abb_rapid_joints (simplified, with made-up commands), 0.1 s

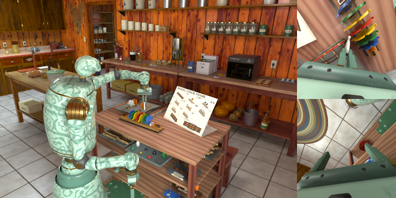R joints 6 -1 11 107 136 124 125, 372 -295 617, 0 0 -100, 0 100 0, 110. L joints 110 49 -91 100 -123 115 -82, 526 257 957, 0 1 -100, -100 9 0, 6. Torso joints 240. Base. Camera 307 -1350 1569, 15 93 -34, 99 -15 0
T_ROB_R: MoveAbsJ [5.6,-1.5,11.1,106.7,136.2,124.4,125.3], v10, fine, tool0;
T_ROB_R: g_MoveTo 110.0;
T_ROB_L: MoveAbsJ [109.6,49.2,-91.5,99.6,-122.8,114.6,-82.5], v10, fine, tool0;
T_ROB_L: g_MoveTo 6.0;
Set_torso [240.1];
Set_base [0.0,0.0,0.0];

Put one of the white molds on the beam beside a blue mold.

T_ROB_R: MoveAbsJ [5.6,-1.5,11.1,106.7,136.3,124.4,125.3], v10, fine, tool0;
T_ROB_L: MoveAbsJ [111.8,41.8,-92.3,95.9,-120.5,114.4,-93.5], v300, fine, tool0;
T_ROB_L: g_MoveTo 0.0;
Set_base [0.1,0.0,0.0];
